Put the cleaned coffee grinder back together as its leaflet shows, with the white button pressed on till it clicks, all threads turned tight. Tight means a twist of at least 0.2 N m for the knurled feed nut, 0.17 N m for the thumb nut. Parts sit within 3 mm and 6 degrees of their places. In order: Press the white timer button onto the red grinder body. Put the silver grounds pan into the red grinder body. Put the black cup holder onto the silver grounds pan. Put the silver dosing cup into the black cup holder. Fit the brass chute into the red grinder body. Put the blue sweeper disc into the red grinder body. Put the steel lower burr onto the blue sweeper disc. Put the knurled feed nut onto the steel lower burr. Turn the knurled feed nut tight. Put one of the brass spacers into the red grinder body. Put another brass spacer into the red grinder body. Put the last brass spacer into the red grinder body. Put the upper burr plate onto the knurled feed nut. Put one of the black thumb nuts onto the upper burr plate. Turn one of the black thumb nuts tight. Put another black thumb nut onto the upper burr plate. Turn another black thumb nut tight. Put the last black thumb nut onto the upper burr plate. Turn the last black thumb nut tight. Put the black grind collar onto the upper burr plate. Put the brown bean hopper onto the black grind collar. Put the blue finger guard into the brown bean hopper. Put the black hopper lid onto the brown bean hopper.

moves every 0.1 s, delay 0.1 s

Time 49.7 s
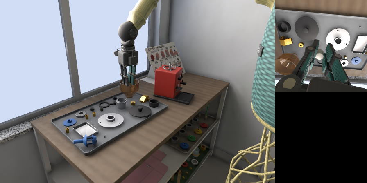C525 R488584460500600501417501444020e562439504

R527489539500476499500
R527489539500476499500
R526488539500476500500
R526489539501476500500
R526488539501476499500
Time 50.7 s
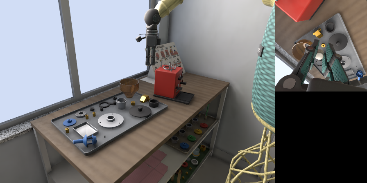C525 R518570506499600500499500400020e615445534

R526489538501476499500
R526490539501476499500
R526492540500476499500
R525495540500476499500
R526500539501476499500
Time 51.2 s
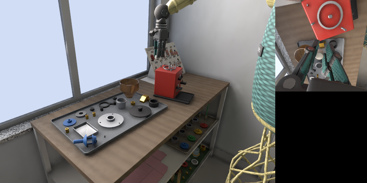C525 R533564528499600500544500410020e641454540

R525506539501477499500
R525513539501479499500
R522519534501483499500
R514521522501491500500
R507518512
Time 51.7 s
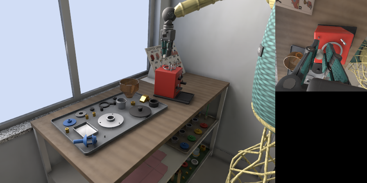C525 R547569549500600499576500436020e659467543

R502509503
hold
R499498498500500500500
R499499498
hold
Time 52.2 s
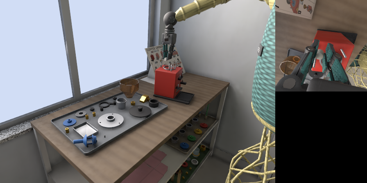C525 R549574552500600500578500437020e659469544

hold
R498506502499500499500
R496511504
R495508502
R498502499500500500500
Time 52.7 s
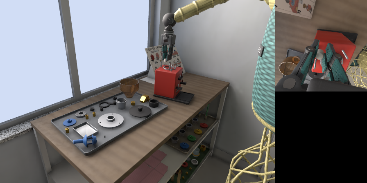C525 R548577553501600499578498437020e656469544

hold
hold
hold
hold
hold
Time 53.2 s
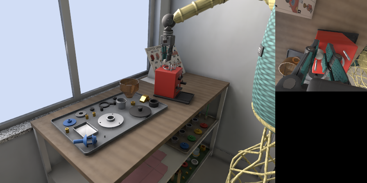C525 R547578553501600499578498437020e655469544

hold
R499499499
hold
hold
hold
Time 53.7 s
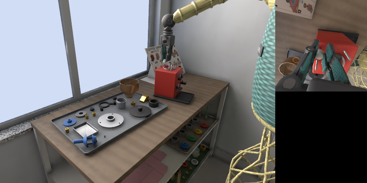C525 R547578553501600499578498437020e655468544

R501500499
R500502500500500499500
R500504500
R499505500
R500505500501500500500
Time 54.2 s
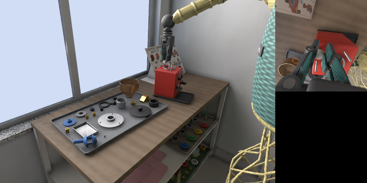C525 R547579553502600499578498437020e654468544

R500504499
R500504499
R500505499
R500506499
R500506498
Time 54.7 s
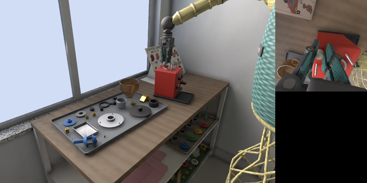C525 R547582553502600500578498437020e653468544

R500505498
R500505498
hold
R500505498
hold
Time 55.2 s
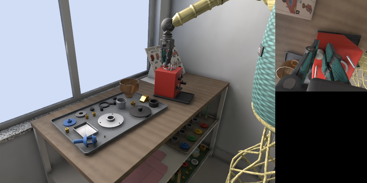C525 R547584553502600499578498437020e652469544

hold
R499500499500500500500
hold
hold
R499500499
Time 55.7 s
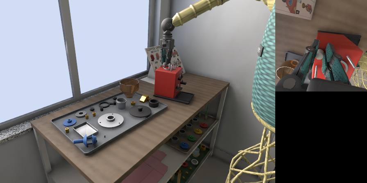C525 R547584553501600499578498437020e652469544

R500499499
hold
hold
hold
R499499499500500500510
hold
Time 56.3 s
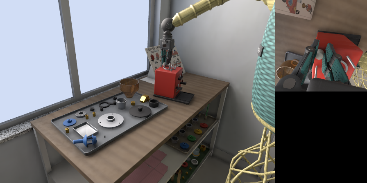C525 R547584554501600499578498437020e652469544

hold
hold
R500497499
R500488498
R497478494500499499500
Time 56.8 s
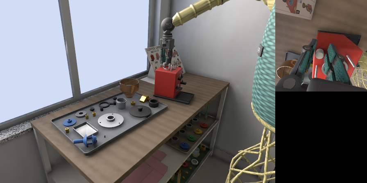C525 R547583553501600499578498437030e652469544

R488469484500497499500
R477466473500493500500
R469473464500489500500
R466484460500487500497
R465494457500485500500
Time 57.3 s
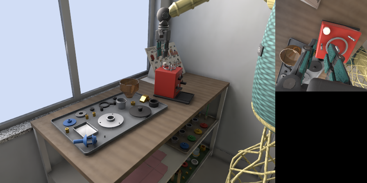C525 R536568541502600499585498448030e647461543

R465502458500484500500
R465510460500485500500
R466517461500486501500
R466520461499486501500
R467521461499485501497
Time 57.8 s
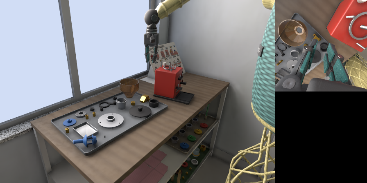C525 R517573519502600501596498474027e621453539

R468522462500486501500
R468523462500486501496
R467523462499486501500
R467523462499486501500
R467522462500486501500
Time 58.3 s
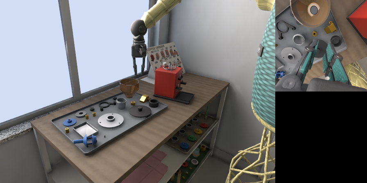C525 R499585497502600500600498501023e593456532

R467522462500486501500
R467523463500486501500
R467523463500486501497
R467523463500486501500
R467523463500486501500
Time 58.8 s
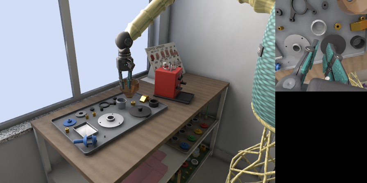C525 R481597476502600501596498527020e567465521

R467523462500485501500
R467523462500485501500
R467522463500486501500
R467523464500486501500
R467523463500486501500
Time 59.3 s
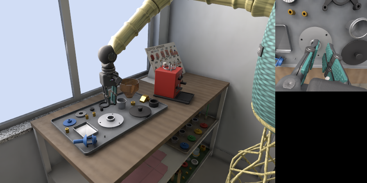C525 R463610455501600501585498552020e546477507

R467523463500486501500e470525467
R467522463500486501500e472526466
R469523466500488501500e476527468
R478522477500493501500
R488520488
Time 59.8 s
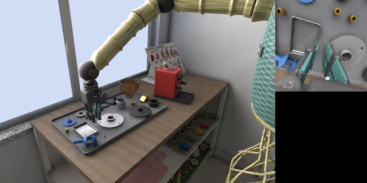C525 R446622435501600500570499571020e530493489

R495512497
hold
hold
hold
R500500500
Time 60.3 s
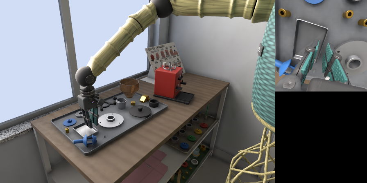C525 R444627434501600501569499572020e527498484

hold
hold
R501499500
hold
R500500500
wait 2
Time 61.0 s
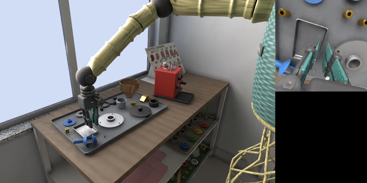C525 R445627434500600501569499572020e527498485

R500501500
R500503500
R500505500500501500500
R500505500
R500505500
R500505500
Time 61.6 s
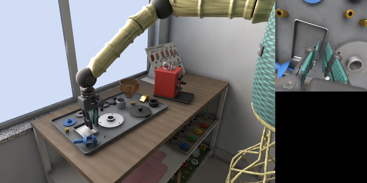C525 R444629434501600501570499571020e527499484

R500506500
R500506500
R500504500
hold
R500500500500500501480
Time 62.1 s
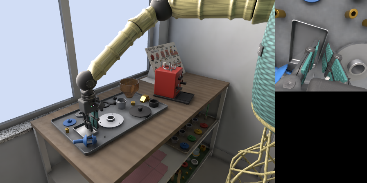C525 R444631434501600500570499571020e527501484

hold
R500500500500500500500
hold
hold
hold
R501490500
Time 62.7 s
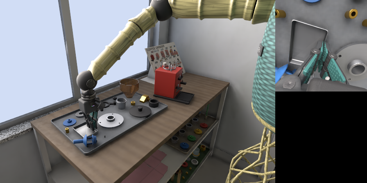C525 R444632434500600500570500571002e527501484

R504479501
R511467505500501500500
R518459509500503500500
R523455512499505499500
R527456513499506499500e521459522
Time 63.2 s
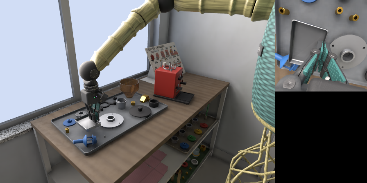C525 R449619436499600501572500570002e531490490

R531461515500508499500e524460522
R536466517500510499500e528465525
R541473520500511499500e531470527
R543479523500511499500e532473526
R545482523499511499500e534476526
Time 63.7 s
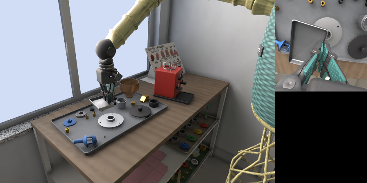C525 R467599445499600501582500558002e545469503

R545483523499512499500
R545484522500512499500
R546484523500512499500
R546484523500512499500
R546484523500512499500
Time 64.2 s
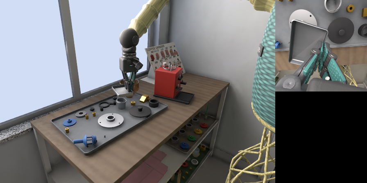C525 R491589458499600500592500539002e566457517

R546484523500512499500
R545484522500512499500
R545484522500512498500
R546484523500512498500
R546484523500512499500
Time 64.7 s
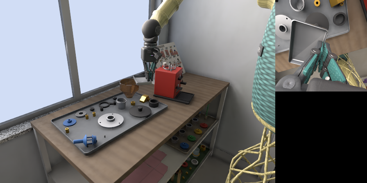C525 R516580470500600500599500517002e592449529

R545485522500512499500
R545485522500512499500
R545484523500512499500
R546484523500512499500
R546485522501512499500
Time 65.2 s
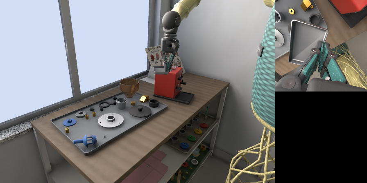C525 R541572483500600500600500495002e626448537

R542489521501511499500
R537492519500510499500
R531495515500509498500
R523499511501506498500
R517503508501504499500
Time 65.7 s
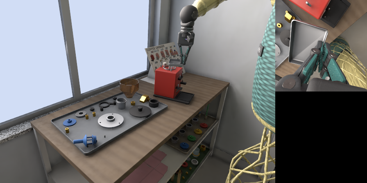C525 R562566494500600499597500475002e663461541

R515504507501504499500
R515503507500505499500e527530500
R516503508500505500500e532547499
R513504506e530565499
R507504503e522574499
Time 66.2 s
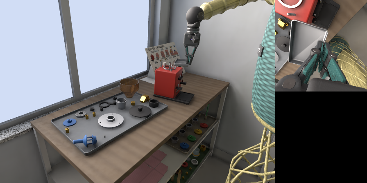C525 R571568499501600499594499467002e680479540

R505504502501501499500e514577496
R505504502501502499500e511579491
R507506502500502499500e509565489
R506505502e506536492
R505505502501502499500e504521494
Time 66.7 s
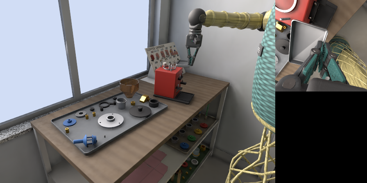C525 R575570501500600499594499465002e689520537

R505504502e505515494
R505504501500501500500e507512494
R505504502500501500500e507511495
R505504502
R504504502500502500500
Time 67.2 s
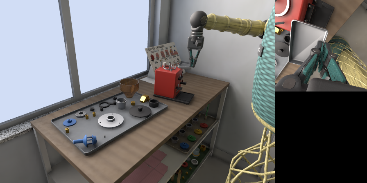C525 R578572502501600500593499462002e692530534

R504503501
R505503501501501500500
R505504502501501500500
R506507503500502500500
R514521507500504500500
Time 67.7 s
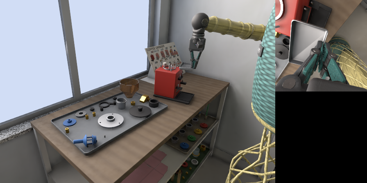C525 R580575503501600500592499460002e695536530

R523535511500506500500e529539467
R526542512501506500500e532537464
R523543511501504499500e529524470
R516537507501502499500e521505483
R508527504e512497492
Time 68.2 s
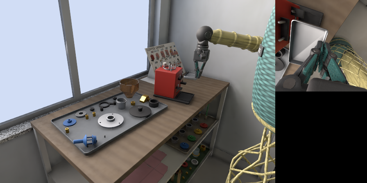C525 R591593509501600499588499452002e709552515

R503514502e505498497
hold
hold
hold
hold
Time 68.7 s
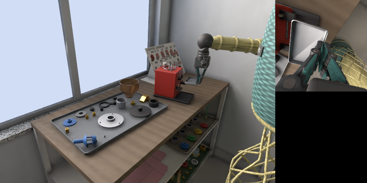C525 R593600510501600500587499452002e713551513

hold
hold
R499499498
hold
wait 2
R500512500500500501500
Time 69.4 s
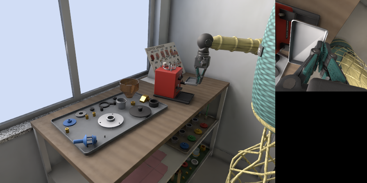C525 R593600510501600500588499452002e712551513

R500525501e504506494
R500532501500499501500e502507494
R498533501501499501500e501508495
R493528503e495508499
R488521506
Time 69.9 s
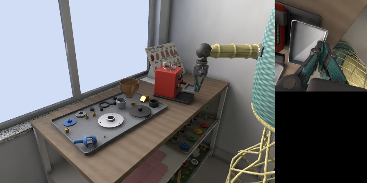C525 R592615511500600500588500452002e713553512

R484515508500500501500
R484513508
R490512505e491508502
R496512502e497508498
R499507500e500504498
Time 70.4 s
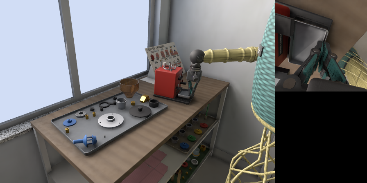C525 R586624514500600500588500452002e706556515

Re500501499
hold
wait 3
R500500500
R500501500
R500503500
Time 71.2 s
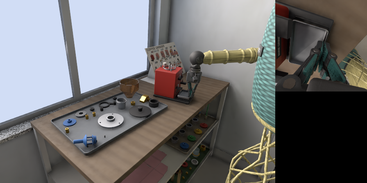C525 R586625515499600500588501452002e706558514

R500504499
R500504499
R500504499
R500503500
R500499500
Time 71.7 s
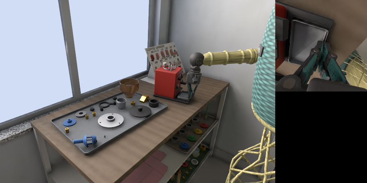C525 R586627515499600501588501452002e706558514

hold
hold
hold
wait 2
R500500499500500500510
hold
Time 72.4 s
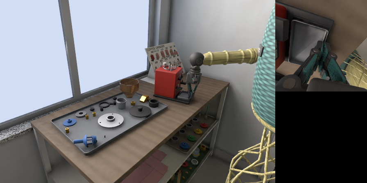C525 R586627515499600500588501452002e706558514

hold
hold
R499496500
R499485500
R498473500e499490506
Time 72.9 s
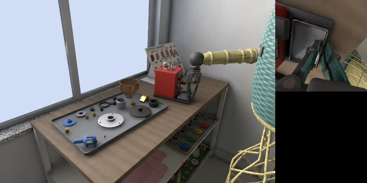C525 R586626515499600500588501452016e706558514

R495460501e497488509
R491451503e491485514
R488448503500501499500e487484517
R487448503500502499500e484483518
R486448504501503499500e482481520
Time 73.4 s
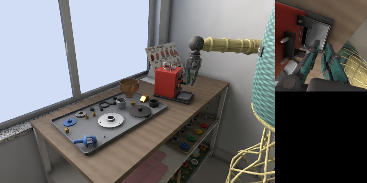C525 R582602516499600501587501451016e703550520

R484450504501504499500e479478522
R481455504500504499500e477474523
R480460505501504500500e476466523
R482470504501504500500e482445525
R488484501e488426523
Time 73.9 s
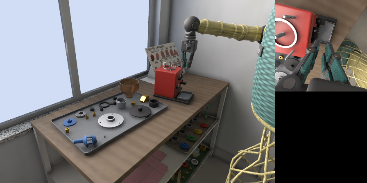C525 R572578518500600503584501445016e691536532

R493492501500501500500e491420517
R496495502500502500500e491426510
R496495502500503500500e491443506
R495495502e490460503
R493496500499501500500e489469503
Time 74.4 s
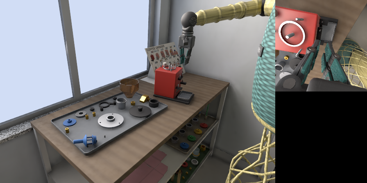C525 R569573519502600504581501442016e685497540

R492495500e487474502
R493496500500501500500
R494494500
R494494501500502500500
R494495501
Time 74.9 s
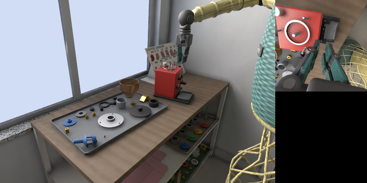C525 R565571520502600503580500440016e679483541

R494495501500501500500
R494494500501501500500
R487494502501504500500
R474494504501507499500
R465494505501508498503
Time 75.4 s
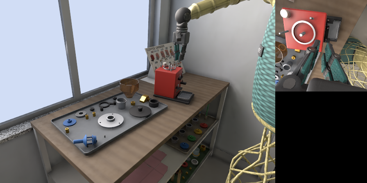C525 R561568521502600504578501437016e672473542

R458495504502510498500
R452498503502512499500
R448502502502513499500
R447507501502513498500
R448513499502513498500
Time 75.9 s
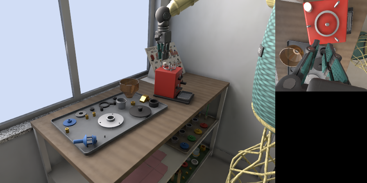C525 R534568523508599507561500421019e637452540

R449517497502513498500
R451519495502512499500
R452520494502512499503
R453521493502512498500
R452521491501512498500
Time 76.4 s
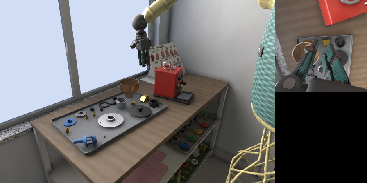C525 R507578520515599507541500409022e599451532

R453521489501512498500
R454521488502512498500
R454521486502512499500
R454521485501512499500
R456522484501512498500
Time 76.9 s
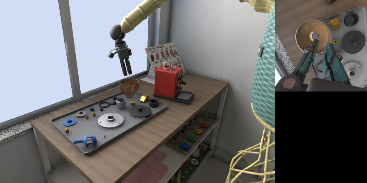C525 R481591513522597504519500402022e568463521

R458525483501512498500
R461529483501511498500
R464533484501509499500
R469539486500507499500
R474542488500506499500
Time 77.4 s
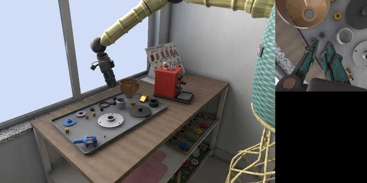C525 R459607503527596500500500400022e545482507

R482539492501504500500
R490531495
R496518499
hold
hold
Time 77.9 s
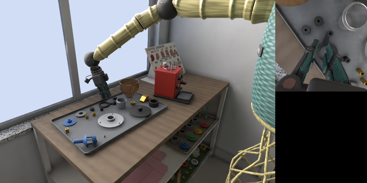C525 R452624499528596499495500400022e536501497

hold
hold
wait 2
R501499501
hold
hold
